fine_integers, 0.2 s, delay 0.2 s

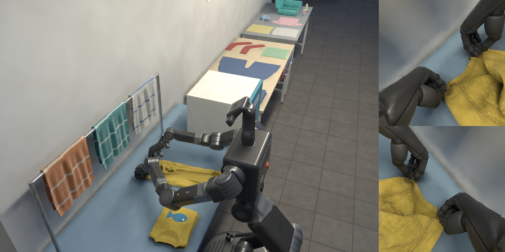R 634 -154 14, -5 9 -99, 88 47 0, 0, tips 16 53 116, 21 58 123, 4 54 122, -13 58 122, -28 60 109. L 622 -1 13, -1 -10 -100, -98 22 -1, 0, tips 16 -54 117, 23 -56 124, 4 -53 122, -12 -56 121, -28 -58 109. Base. Camera -255 1216 1439, 34 -74 -58, -91 -41 -2
63409,-15425,1365,-15652,-26230,-822,0,1598,5328,11646,2065,5807,12350,401,5401,12155,-1257,5809,12165,-2799,6011,10895,62223,-131,1308,19138,-23981,1059,0,1576,-5378,11674,2274,-5604,12376,423,-5322,12201,-1223,-5606,12128,-2804,-5764,10941,0,0,0

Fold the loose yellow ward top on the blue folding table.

63428,-15388,1343,-15644,-26211,-806,0,1982,7343,10480,1996,3761,11603,488,4558,12000,-1259,5265,12165,-2707,5462,10897,62310,-135,1304,19137,-23978,1040,0,1940,-7062,10724,1969,-3804,11629,448,-4678,12030,-1224,-5178,12134,-2737,-5372,10945,-23,4,0
